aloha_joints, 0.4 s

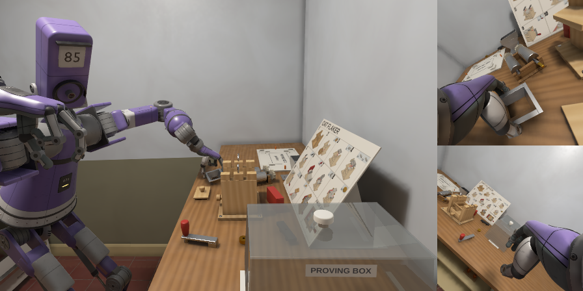R joints 117 76 -43 102 97 -84 4, 490 -340 318, 19 9 -98, 89 41 21, 38, tips 15 20 124, 24 73 125, 6 73 125, -10 41 66. L joints 139 73 -121 122 49 -77 95, 490 351 26, 0 0 -100, -78 -62 0, 61, tips 15 -10 124, 24 -88 125, 6 -84 124, -10 -40 62. Torso joints 369. Base. Camera 902 -658 437, -34 91 -25, 94 34 -6
[2.426, 1.283, -2.106, 2.130, 0.860, -1.336, 1.660, 0.63, 0.015, -0.010, 0.124, 0.024, -0.088, 0.125, 0.006, -0.084, 0.124, -0.010, -0.040, 0.062, 2.049, 1.329, -0.745, 1.781, 1.687, -1.466, 0.061, 0.40, 0.015, 0.020, 0.124, 0.024, 0.073, 0.125, 0.006, 0.073, 0.125, -0.010, 0.041, 0.066, 0.369, 0.000, 0.000, 0.000]

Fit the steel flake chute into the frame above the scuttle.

[2.451, 1.292, -2.082, 2.138, 0.893, -1.364, 1.632, 0.47, 0.016, -0.028, 0.122, 0.023, -0.075, 0.124, 0.006, -0.078, 0.124, -0.010, -0.040, 0.058, 2.049, 1.329, -0.745, 1.781, 1.687, -1.466, 0.061, 0.40, 0.015, 0.020, 0.124, 0.024, 0.073, 0.125, 0.006, 0.073, 0.125, -0.010, 0.041, 0.065, 0.369, 0.000, 0.000, 0.000]
